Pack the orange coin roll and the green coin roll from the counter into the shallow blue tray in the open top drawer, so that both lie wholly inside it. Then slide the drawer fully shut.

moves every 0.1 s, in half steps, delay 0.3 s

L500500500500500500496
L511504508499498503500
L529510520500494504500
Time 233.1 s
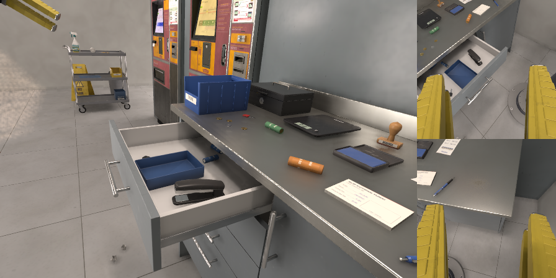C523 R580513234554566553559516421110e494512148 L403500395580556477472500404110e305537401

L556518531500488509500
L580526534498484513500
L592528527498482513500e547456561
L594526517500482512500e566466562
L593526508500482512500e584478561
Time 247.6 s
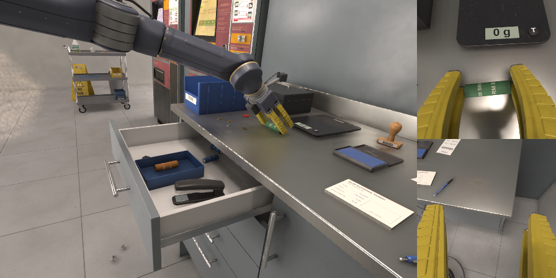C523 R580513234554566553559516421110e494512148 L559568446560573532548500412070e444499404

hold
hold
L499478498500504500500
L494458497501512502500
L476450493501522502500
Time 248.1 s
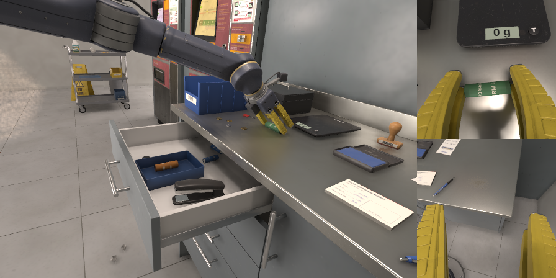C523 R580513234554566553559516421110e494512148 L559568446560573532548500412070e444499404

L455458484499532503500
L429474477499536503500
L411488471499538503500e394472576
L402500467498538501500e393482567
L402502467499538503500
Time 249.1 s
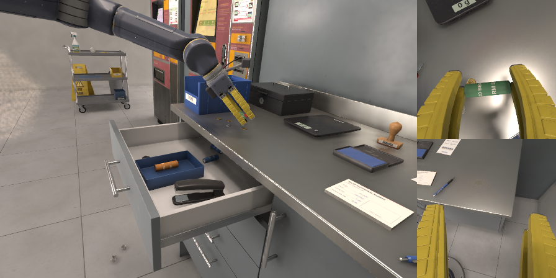C523 R580513234554566553559516421110e494512148 L527558436566575501498502400070e409487430

L402504467499538503500
L405506468499538503500
L408508468499540503500
L413516470500540504500
L422524474500538504500
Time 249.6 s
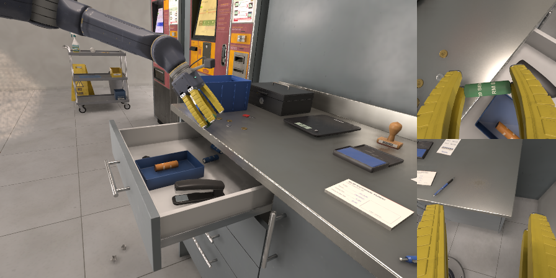C523 R580513234554566553559516421110e494512148 L502559427561576480466503406070e385489437

L435536476499538503500
L444548481499538503500
L456558485499538503500
L466566489500536504500
L477570492500534504500
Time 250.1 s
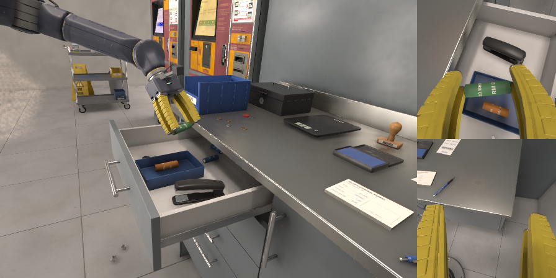C523 R580513234554566553559516421110e494512148 L481565420549578461436502424070e371493438

L488566495501530502500
L495554498501522502500
L497538499501514502500
L498518501
L497504499502502499500
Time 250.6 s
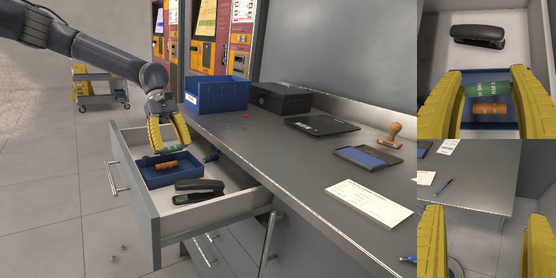C523 R580513234554566553559516420110e494512148 L475583418533578447416500446070e375502436

Le501492502
L500498500
hold
hold
hold
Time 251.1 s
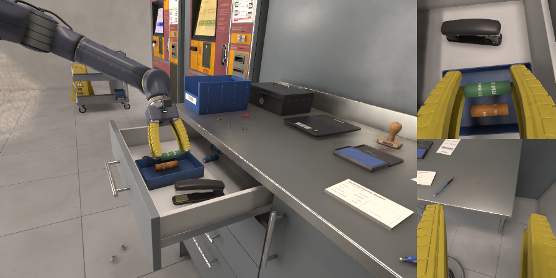C523 R580513234554566553559516421110e494512148 L474586418531579447413500450070e378504436

L501512502
L501528502
L501542502
L501546502
L503544501
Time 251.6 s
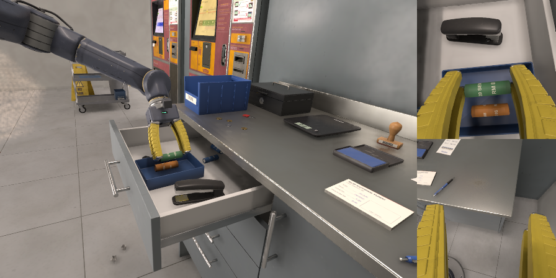C523 R580513234554566553559516421110e494512148 L474588418531579447413500450070e379505435

L501542502
L501532502
L500524500500500500513
L500512500
hold
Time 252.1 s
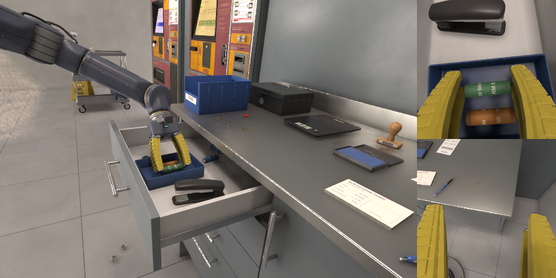C523 R580513234554566553559516421110e494512148 L475599419531579446413500450070e382512433

hold
hold
hold
hold
hold
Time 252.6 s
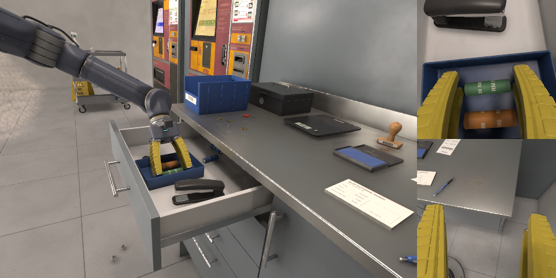C523 R580513234554566553559516421110e494512148 L475601418531579446413500450082e383514432

hold
L500476500
L500448500500498500460
L501416502500494500460
L497398499497488499460
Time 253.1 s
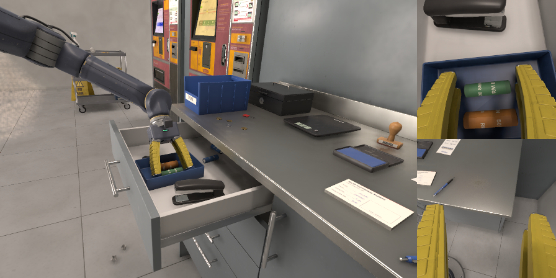C523 R580513234554566553559516421110e494512148 L475601418531579446413500450083e383514432

L485390492495482496500
L463402482495478496500e413444516
L434432470495478496460e393458508
L412464459494480494460e378476498
L398488455494480494460
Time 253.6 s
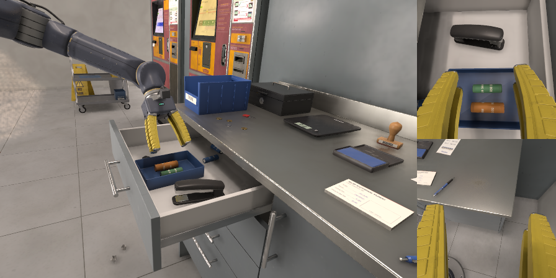C523 R580513234554566553559516421110e494512148 L473578418538578449419501441074e373502437

L395496454495480496460
L396500452494482497460
L396502452494484497462
L395504454495482496500
L398512455495480496500
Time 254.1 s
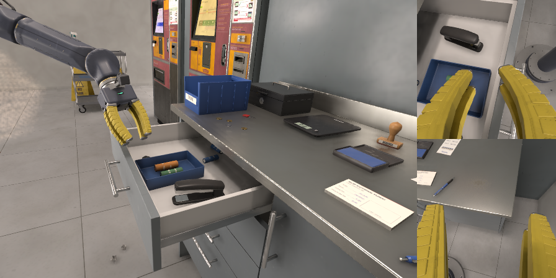C523 R580513234554566553559516421110e494512148 L448570407550574456432502426033e342495435

L410536460495478496500
L428564469495476496500
L460590481495476496500e484522488
L487604493495478496500
L506606503496482497500
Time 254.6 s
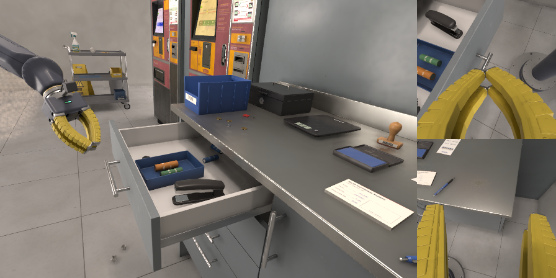C523 R580513234554566553559516421110e494512148 L423575396561571464447502415000e312493425

L508596507496484497500
L507570508499488498500
L504544507500492500500
L500522504
L500508504
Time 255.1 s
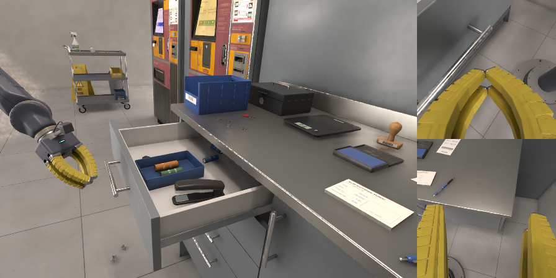C523 R580513234554566553559516421110e494512148 L421601394569567472463500407000e315504424

hold
hold
L513500507
L526500513e525500512
L529500516e528498514
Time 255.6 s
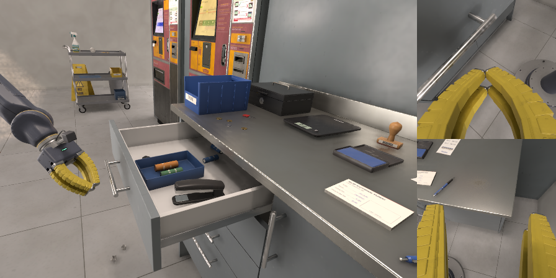C523 R580513234554566553559516421110e494512148 L421605395570567474465500406000e316508423

L524498514e525498512
L523500513e522500511
L526500513e524500510
L533500519e529500512
L537500521e534500513
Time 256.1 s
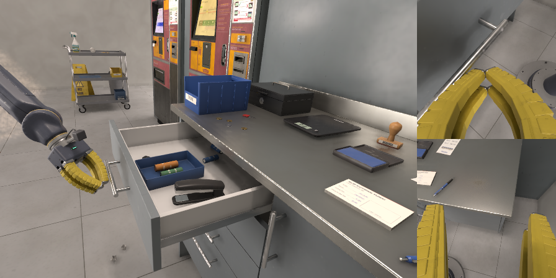C523 R580513234554566553559516420110e494512148 L426605398569567474465500406000e321508426

L543500524e537504514
L548500526e538508511
L552500529e537514509
L558500532e538518507
L564500534e542520507
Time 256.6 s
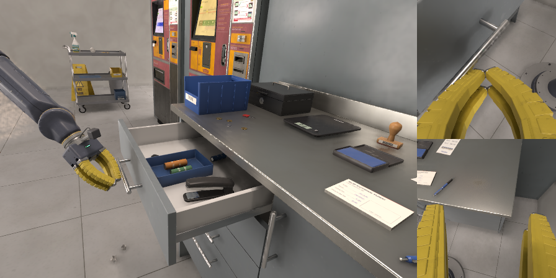C523 R580513234554566553558516420110e494512148 L435605402569567474465500406000e329509429

L568500538e547520506
L572498540e551522506
L578498542e557524505
L581500545e561524503
L580500543e563524502
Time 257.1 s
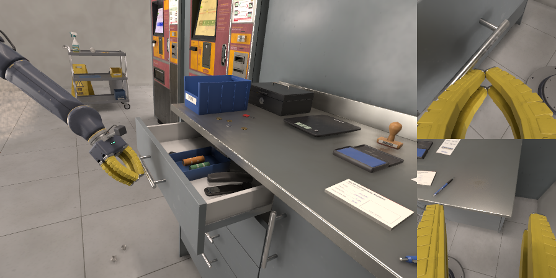C523 R580513234554566553559516420110e494512148 L451605410569567474465500406000e339513431

L575500541e559522500
L569498540e556520499
L563498536e554518498
L559498534e553516496
L555498529e548514497
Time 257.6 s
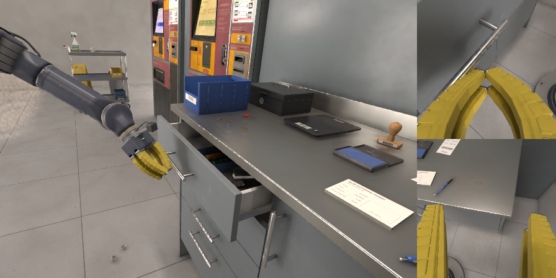C523 R580513234554566553559516420110e494512148 L470605421569567474465500406000e355519431

L549500528e545512494
L543500524e540510494
L537498523e536508494
L533498519e531508494
L530498518e528506496
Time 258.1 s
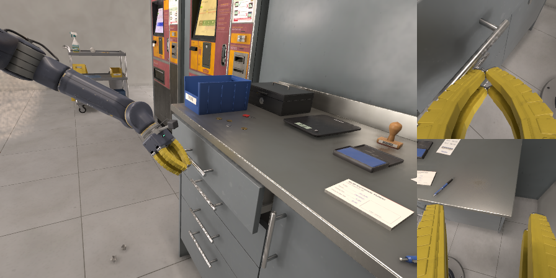C523 R580513234554566553559516420110e494512148 L484605428569567474465500406000e368523430

L526500515e525504496
L523500513e523504496
L519500510e520504496
L517500511e518504495
L513500507e512502498
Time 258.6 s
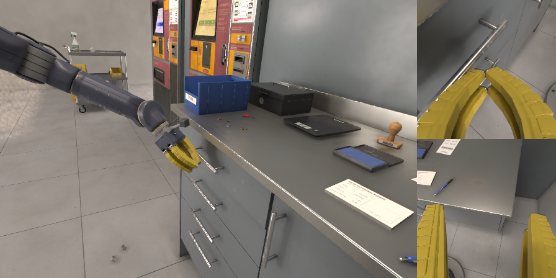C523 R580513234554566553559516420110e494512148 L492605432569567474465500406000e376525429

L511498508
hold
L511498508500498500500
hold
L507498505500500500540
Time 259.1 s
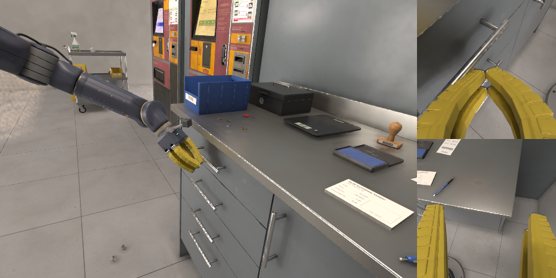C523 R580513234554566553559516421110e494512148 L493605433570567474465500406000e378526428

L492496498500500500540
L469492485501500502540
L436486466499500503540
L417480456498500501540
R500500500 L414478456500500500540
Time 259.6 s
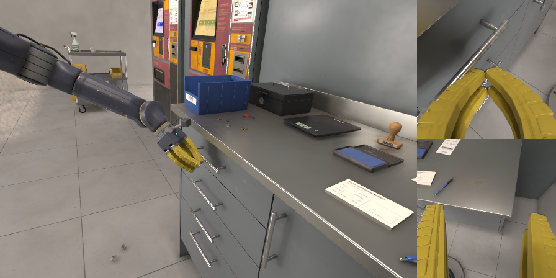C523 R580513234554566553558516420110e494512148 L492604433570566474465500406000e377526428

L425478459500500500540
L445484471498502501540
L464492481498502501540
R501500502 L484496491500500500540
L494498494500500500529
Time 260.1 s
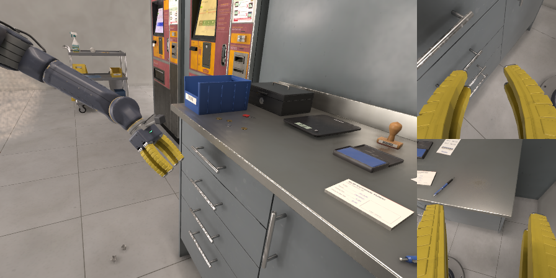C523 R580513234554566553559516421110e494512148 L474600423570567475466501406054e358517432

hold
L500500500
hold
hold
hold
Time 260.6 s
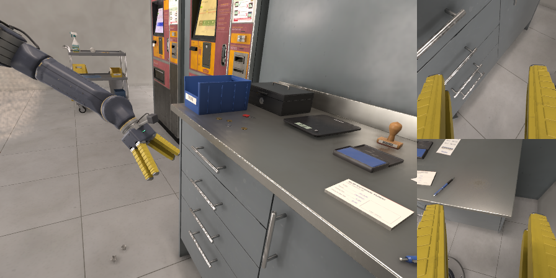C523 R580513234554566553559516421110e494512148 L469599420570567475466500406110e354515433

hold
hold
hold
hold
hold
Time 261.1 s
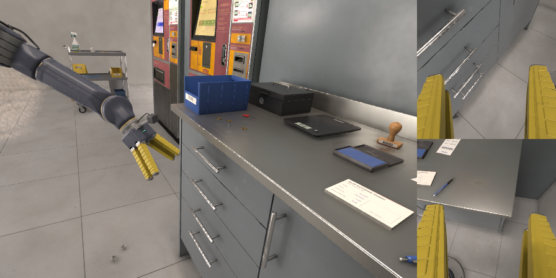C523 R580513234554566553559516421110e494512148 L469599420570567475466500406110e354515433

hold
hold
hold
hold
hold
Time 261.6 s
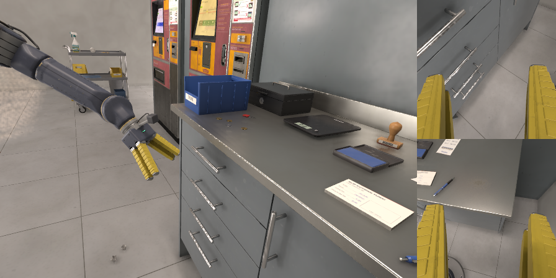C523 R580513234554566553559516421110e494512148 L469599420570567475466500406110e354515433

hold
hold
hold
hold
hold
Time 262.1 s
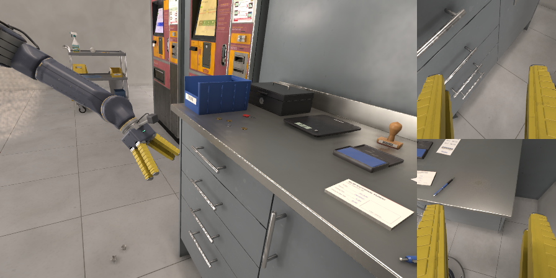C523 R580513234554566553559516421110e494512148 L469599420570567475466500406110e354515433

done
